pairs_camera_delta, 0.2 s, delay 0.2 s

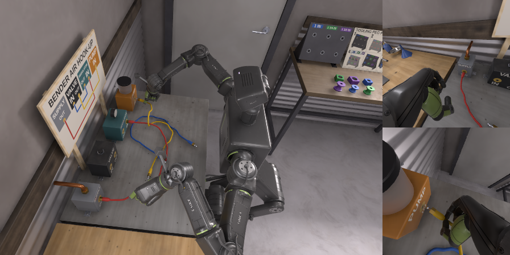R -270 -143 1387, -45 76 47, 16 -45 88, 0, tips 18 37 106, 19 53 109, 6 45 62, -10 43 56, -22 42 51. L -191 243 899, -36 31 88, 76 -45 47, 12, tips 17 -27 107, 17 -66 108, 6 -44 74, -10 -40 66, -22 -39 60. Base. Camera 1911, 9 -64 -76

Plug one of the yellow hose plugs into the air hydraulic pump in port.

R: position x=-7 y=+1 z=+0 rotation rx=+0.0 ry=-0.1 rz=+0.0 grip=+1 thumb thumb_x=+4 thumb_y=+27 thumb_z=-19 index index_x=+6 index_y=-25 index_z=-22 middle middle_x=+0 middle_y=+0 middle_z=-1 ring ring_x=+0 ring_y=+0 ring_z=+0 little little_x=+0 little_y=+0 little_z=+0 | L: position x=+0 y=+0 z=+0 grip=+1 thumb thumb_x=+0 thumb_y=+0 thumb_z=+0 index index_x=+0 index_y=+0 index_z=+0 middle middle_x=+0 middle_y=+0 middle_z=+0 ring ring_x=+0 ring_y=+0 ring_z=+0 little little_x=+1 little_y=+0 little_z=-1 | base forward=+0 left=+0 turn_left=+0.0
